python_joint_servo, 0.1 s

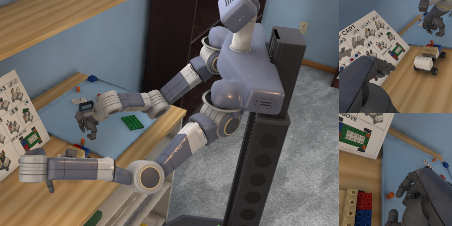R joints -19 50 -37 71 -13 -116 87, 528 4 85, 2 -2 -100, 67 -74 3, 13, tips 17 27 106, 18 67 107, 7 44 75, -10 40 66, -22 39 59. L joints 42 73 -38 33 90 -101 -67, 583 337 170, -11 -34 -94, -50 83 -24, 96, tips 15 12 123, 21 -106 124, 4 -106 125, -13 -107 122, -28 -104 102. Torso joints 488. Base. Camera 258 1388 1098, -1 -85 -53, -99 -5 11
right.servo_j([-0.326, 0.868, -0.646, 1.246, -0.221, -2.017, 1.520])
right.gripper.move(0.013)
right.move_thumb(0.017, 0.027, 0.106)
right.move_index(0.018, 0.067, 0.107)
right.move_middle(0.007, 0.044, 0.075)
right.move_ring(-0.010, 0.040, 0.066)
right.move_little(-0.022, 0.039, 0.059)
left.servo_j([0.727, 1.280, -0.656, 0.577, 1.576, -1.765, -1.172])
left.gripper.move(0.096)
left.move_thumb(0.015, 0.012, 0.123)
left.move_index(0.021, -0.106, 0.124)
left.move_middle(0.004, -0.106, 0.125)
left.move_ring(-0.013, -0.107, 0.122)
left.move_little(-0.028, -0.104, 0.102)
torso.move(0.488)
base.move(0.000, 0.000, 0.000)

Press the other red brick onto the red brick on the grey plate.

right.servo_j([-0.228, 0.773, -0.596, 1.363, -0.305, -2.014, 1.431])
right.move_index(0.017, 0.067, 0.107)
right.move_ring(-0.010, 0.040, 0.067)
right.move_little(-0.021, 0.039, 0.059)
left.servo_j([0.728, 1.279, -0.656, 0.576, 1.576, -1.765, -1.173])
